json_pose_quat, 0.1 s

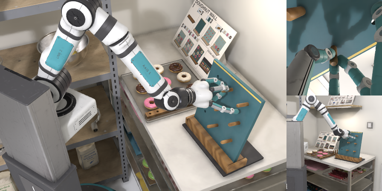R 407 -533 302, 84 -50 -23, 20 -13 97, 7, tips 0 -11 146, 89 -29 145, 6 9 146, -8 10 146, -90 -29 145. Base. Camera -563 -835 1146, 62 43 -66, 54 -84 -3
{"arm": {"position": [0.407, -0.533, 0.302], "rotation": [0.537, 0.684, 0.386, 0.309], "gripper": 0.007, "thumb": [0.000, -0.011, 0.146], "index": [0.089, -0.029, 0.145], "middle": [0.006, 0.009, 0.146], "ring": [-0.008, 0.010, 0.146], "little": [-0.090, -0.029, 0.145]}, "base": [0.000, 0.000, 0.000]}

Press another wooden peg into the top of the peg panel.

{"arm": {"position": [0.409, -0.534, 0.302], "rotation": [0.536, 0.684, 0.387, 0.309], "gripper": 0.001, "thumb": [0.000, -0.012, 0.146], "index": [0.090, -0.029, 0.145], "middle": [0.006, 0.010, 0.146], "ring": [-0.008, 0.011, 0.146], "little": [-0.091, -0.029, 0.145]}}
